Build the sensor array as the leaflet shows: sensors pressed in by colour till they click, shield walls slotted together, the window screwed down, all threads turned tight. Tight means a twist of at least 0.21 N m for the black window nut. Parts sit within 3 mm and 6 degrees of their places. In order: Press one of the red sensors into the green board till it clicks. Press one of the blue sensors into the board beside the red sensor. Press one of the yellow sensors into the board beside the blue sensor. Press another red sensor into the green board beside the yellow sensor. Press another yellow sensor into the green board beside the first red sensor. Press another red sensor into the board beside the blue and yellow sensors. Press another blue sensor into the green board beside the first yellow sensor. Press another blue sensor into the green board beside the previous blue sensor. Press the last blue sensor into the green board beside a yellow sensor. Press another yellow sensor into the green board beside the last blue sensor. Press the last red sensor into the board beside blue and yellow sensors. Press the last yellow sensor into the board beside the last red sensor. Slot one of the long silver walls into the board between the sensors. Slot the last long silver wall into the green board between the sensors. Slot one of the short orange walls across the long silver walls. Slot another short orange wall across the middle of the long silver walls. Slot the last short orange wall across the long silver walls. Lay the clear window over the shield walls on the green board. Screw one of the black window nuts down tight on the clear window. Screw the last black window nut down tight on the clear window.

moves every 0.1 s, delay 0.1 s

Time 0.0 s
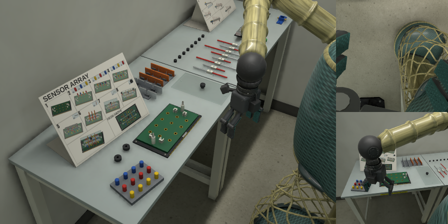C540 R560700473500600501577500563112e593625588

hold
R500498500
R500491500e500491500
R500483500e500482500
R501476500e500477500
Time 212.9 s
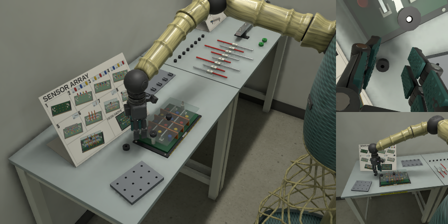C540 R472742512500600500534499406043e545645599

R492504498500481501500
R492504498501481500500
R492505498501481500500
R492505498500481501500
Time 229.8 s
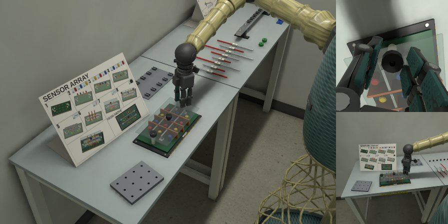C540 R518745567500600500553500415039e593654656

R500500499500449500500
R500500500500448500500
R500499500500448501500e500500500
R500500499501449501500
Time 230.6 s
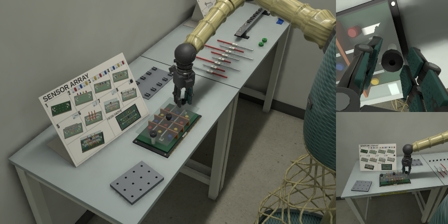C540 R518745566500600500586500552039e592653655

R500499500500448500500e500500500
R500500499500448500500
R500500500500449501500
R500499500500449501500e501500501
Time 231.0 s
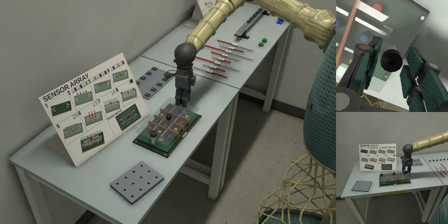C540 R518745567500600500515500599039e592653655

R500499499501449500500
R500500499501455500500
R500500499500474500500
hold
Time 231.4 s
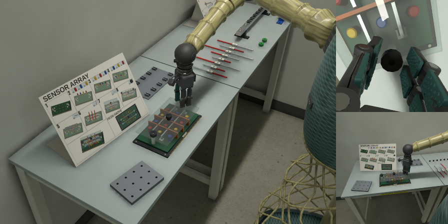C540 R518745567500600500453500588039e592652655

hold
R500500500500500500461
hold
hold
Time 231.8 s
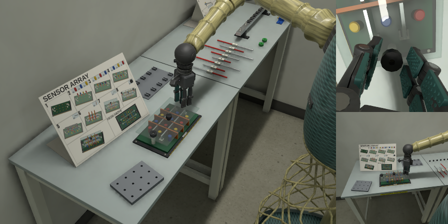C540 R518745567500600500446500584034e592652655

hold
R500500500500507500500
R500500500500526500500e501503501
R500500500500543500500
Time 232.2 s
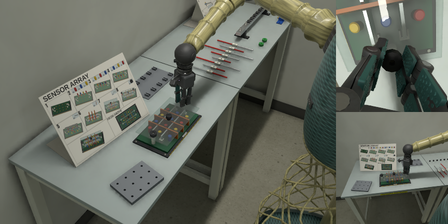C540 R518745567500600500450500586025e592652655

R500499500500550500500
R500499500500552500500e501503501
R500499500500552500500
R500499500500551500500
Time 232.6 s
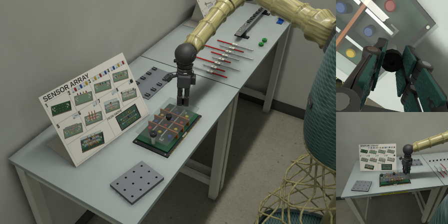C540 R518745567500600500518500598025e592653656

R500499500500551500500
R500499500500552500500e502502502
R500499500499552500500
R500499500499551500500
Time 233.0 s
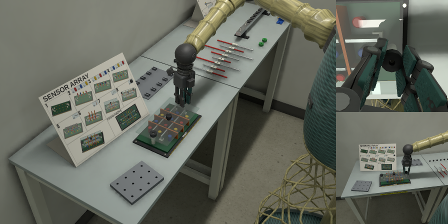C540 R518745567500600500582500557025e592653656

R500499500500551500500
R500499500500552499500e501503501
R500499500499552500500
R500499500500551500500
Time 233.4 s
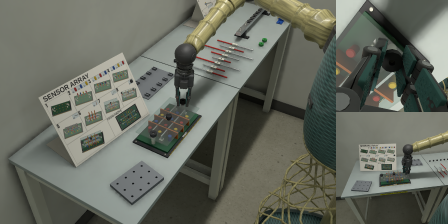C540 R518745567500600500599500483025e592654656

R500499500500551499500
R500499500500552500500e501503501
R501499500500552500500
R501499500499551500500
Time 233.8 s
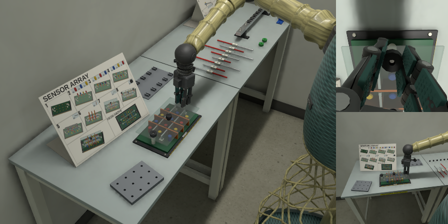C540 R518745567500600500559500419025e592654656

R501499500499551500500
R500499500499551499500e501503501
R500499500499552499500
R501499500500552500500
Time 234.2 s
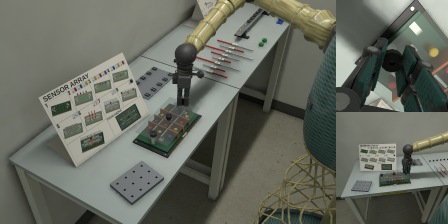C540 R518745567500600500485500401024e592655656

R501499500500551500500e501502501
R501499500500551500500
R501499500500551500500
R500498500499552500500e501502500
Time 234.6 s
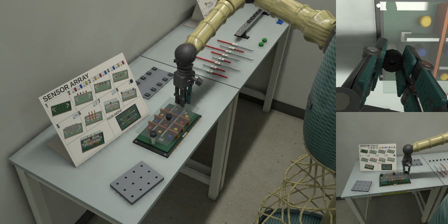C540 R518745567500600500420500440024e592655656

R500498500499552500500
R500498500500545500500
R500498500500525500500
R500498500500508500500
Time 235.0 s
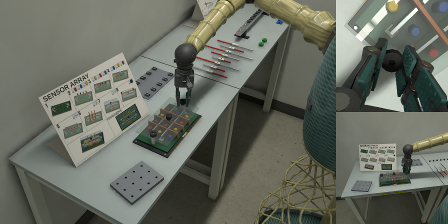C540 R518745567500600500401500514024e593656656

hold
hold
R500498500500499500515
hold
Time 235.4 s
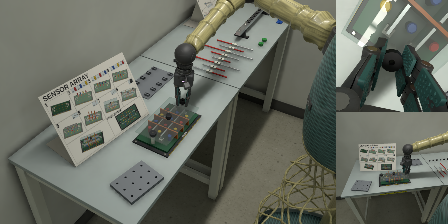C540 R518745567500600500402500517024e593656656

hold
hold
R501500499500494500500
R500500499500474500500
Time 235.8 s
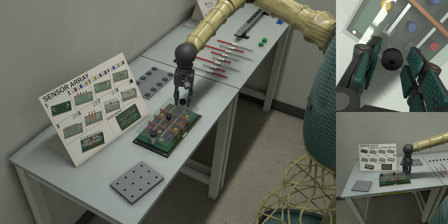C540 R518745567500600500401500517040e593655656

R500500499500456500500
R500500499500450500500e499500499
R500500499500449500500
R500500500500449500500
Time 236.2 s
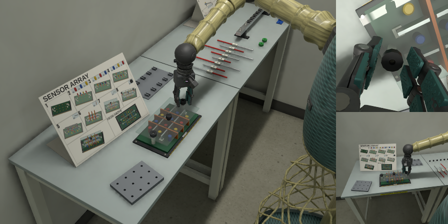C540 R518745567500600500411500454040e592655656

R500499500500448501500e501500501
R501500500500448501500
R501500500501449500500
R500499499501449500500e498500498
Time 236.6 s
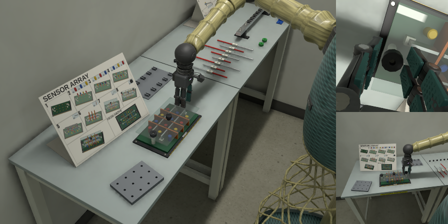C540 R518745567500600500460500408040e593654656

R500499499500449500500
R500500500500449500500
R500499500500448501500e500500500
R500500499500448500500
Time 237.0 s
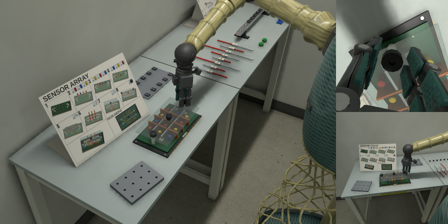C540 R518745567500600500535500407040e592654656

R500500499500449500500
R500500499500449500500e499501499
R500500500500449500500
R501500500500449501500
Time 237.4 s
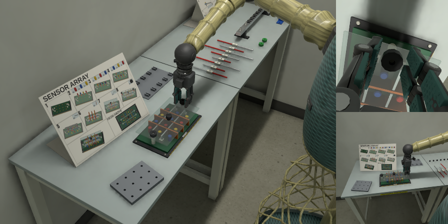C540 R518745567500600500591500459040e592654656

R500499500500449501500e501499501
R500499499501448500500
R500500499501448500500
R500501499500449500500e501502501
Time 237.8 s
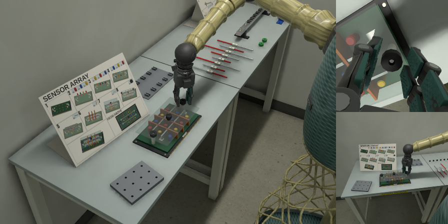C540 R518745567500600500590500544040e592653655

R500499500500449500500
R501499500500449500500
R500499499500449500500e500500500
R500500499500448500500
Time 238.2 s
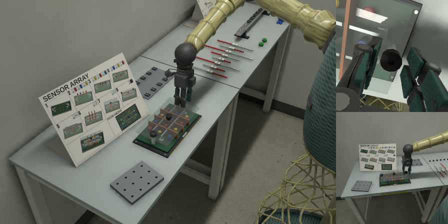C540 R518745567500600500543500590040e592653655

R500500500500448501500
R500499500500449501500e501499501
R500499500501455500500
R500500499501474500500
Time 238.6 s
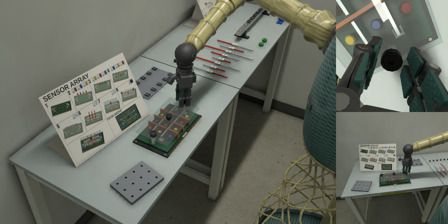C540 R518745567500600500459500591040e592652655

hold
hold
R500499500500501500460
hold
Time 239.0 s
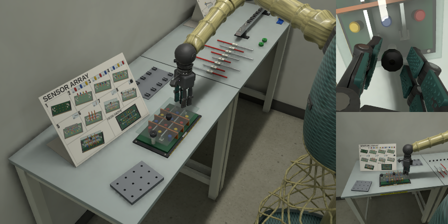C540 R518745567500600500446500584040e592652655

R500500499500500500500
hold
R500500500500506500500
R500500500500526500500
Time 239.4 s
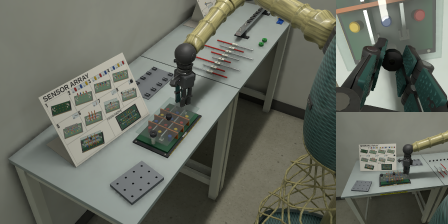C540 R518745567500600500447500585025e592652655

R500500500500544500500e501503501
R500500500500550500500
R500500500500551500500
R500500500500552500500e502502502
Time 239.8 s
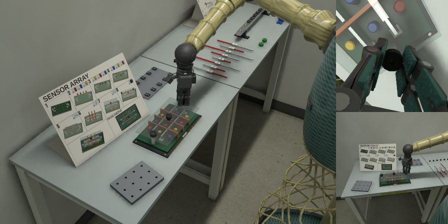C540 R518745567500600500498500600025e592653655

R500500500499552500500
R500500500499551500500
R500500500500551500500
R500500500500551500500e501502501
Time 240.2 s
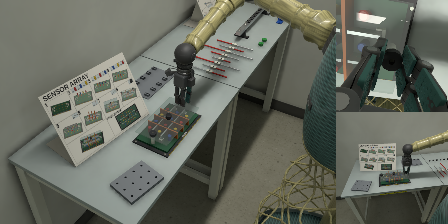C540 R518745567500600500569500572025e592653655

R500500500500552500500
R500500500499552500500
R500500500499551500500e502502502
R500500500500551500500
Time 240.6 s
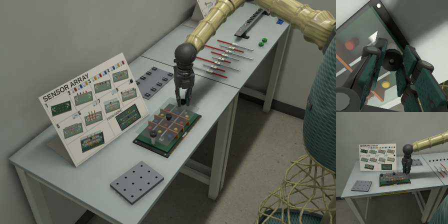C540 R518745567500600500600500493025e592654656

R500500500500552500500
R500500500500552499500e501502501
R501499500500551499500
R501499500499551500500
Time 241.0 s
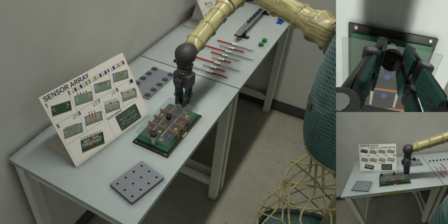C540 R518745567500600500573500432025e592654656

R501499500499552500500e501500500
R501499500499552499500
R501499500499551499500e501503501
R501499500499551499500
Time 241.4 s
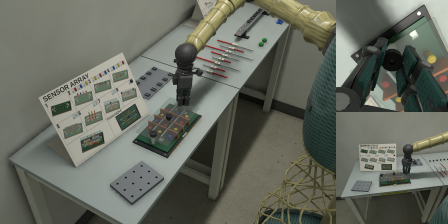C540 R518745567500600500494500400025e592654656

R501499500499552499500
R501499500500552500500e501502501
R501499500500551500500
R501499500499551500500
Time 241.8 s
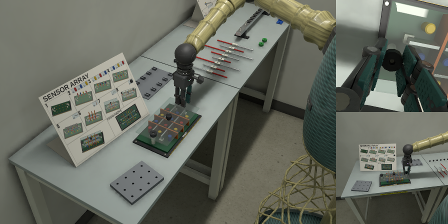C540 R518745567500600500426500433025e592655656

R500499500499551500500e500502499
R500499500500552499500
R500499500500545500500
R500499500500526500500
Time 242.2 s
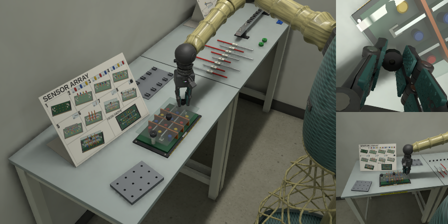C540 R518745567500600500400500503025e593655656

hold
hold
R500499500500500500514
hold
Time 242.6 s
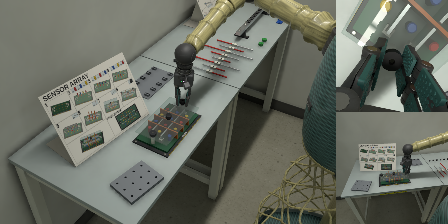C540 R518745567500600500402500517025e592654656

hold
hold
R500500499500499500500
R501500499500484500500
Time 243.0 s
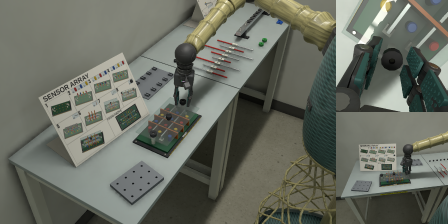C540 R518745567500600500401500517039e593654656

R501500499500463500500
R500499500500451500500e501500501
R499499500500448500500
R500500500500448500500
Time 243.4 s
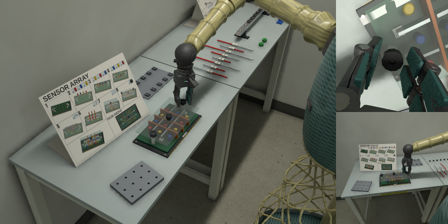C540 R518745567500600500407500462039e593654656

R501500499500448500500e500501500
R500499499500448501500
R500500499500448501500
R500500500501448500500e499500499
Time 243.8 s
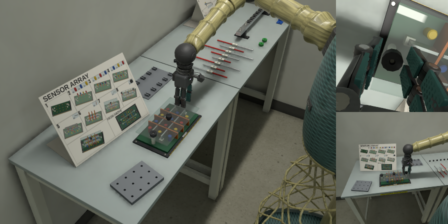C540 R518745567500600500471500404039e592654656

R500499500501448500500
R500499499500449500500
R500499499500449500500
R500500499500448500500e501502502
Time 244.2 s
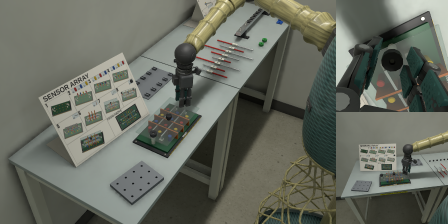C540 R518745567500600500546500411039e592653655

R500500500500448500500
R500500500500448501500
R500500500500448501500
R500499499500448500500e500501500
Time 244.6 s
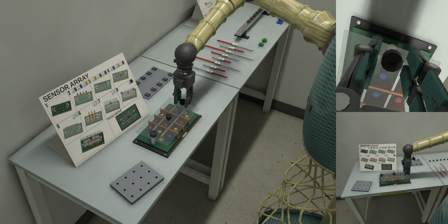C540 R518745567500600500596500470039e592653656

R500499499500448500500
R500500500500448500500
R500500500501449500500e500499500
R501500499501464500500
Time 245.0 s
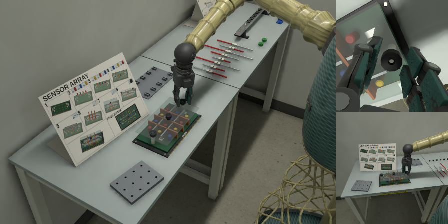C540 R518745567500600500593500538039e592653655

R501500499500485500500
hold
R500500500500500500461
hold
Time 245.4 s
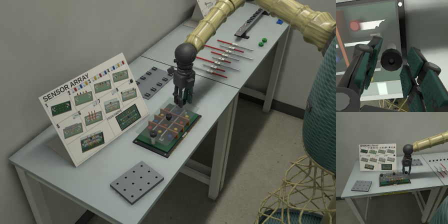C540 R518745567500600500581500558038e592653655

hold
hold
hold
hold
R501500500500522500500
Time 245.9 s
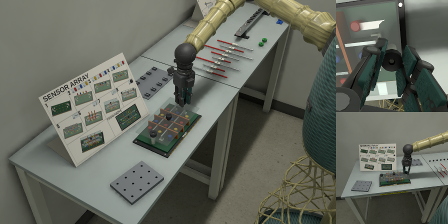C540 R518745567500600500582500558025e592653655

R501500500500544500500e500501500
R501500499500552500500
R500500499500552500500e501502502
R500500499500552500500
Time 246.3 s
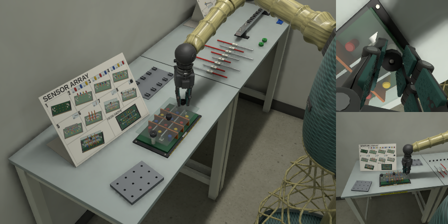C540 R518745567500600500600500491025e592653655

R500500500499552500500
R500500500499552500500
R500500500500552499500e501501501
R500499500500552499500
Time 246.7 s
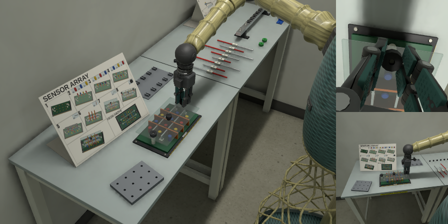C540 R518745567500600500564500423025e592653655

R500499500499552500500e502503502
R500499500499552500500
R500499500499552500500
R500499500499552499500e501502501
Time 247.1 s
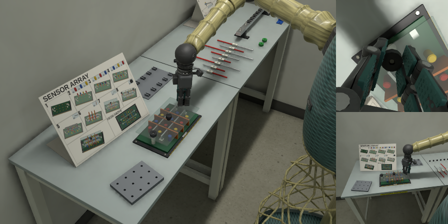C540 R518745567500600500491500400025e592653655

R500499500499552499500
R500499500500552500500
R500499500500549500500e501500500
R500499500500531500500
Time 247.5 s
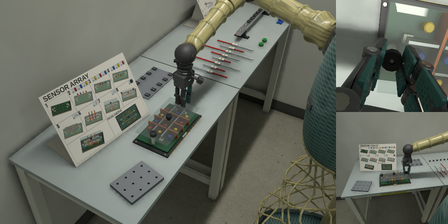C540 R518745567500600500425500434025e592654656

R500499500500512500500
hold
hold
R500499500500501500514
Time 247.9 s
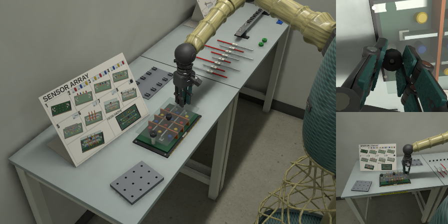C540 R518745567500600500419500442025e592654655

hold
hold
hold
R501499499
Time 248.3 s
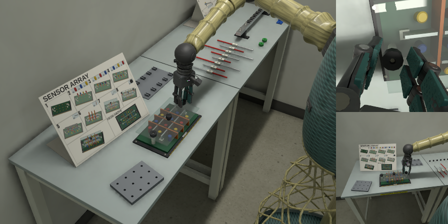C540 R518745567500600500418500442039e593654656

R501494499
R500486499
R500474499
R501464499500500500540e506488503
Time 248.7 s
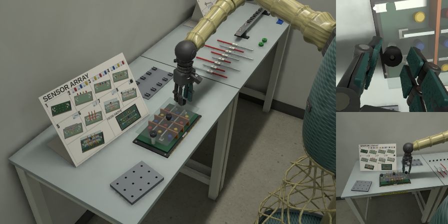C540 R518739567500600500418500442039e594651656

R506458496500500500540
R513459492500500500540
R520464488501500500540
R522469486500500499530
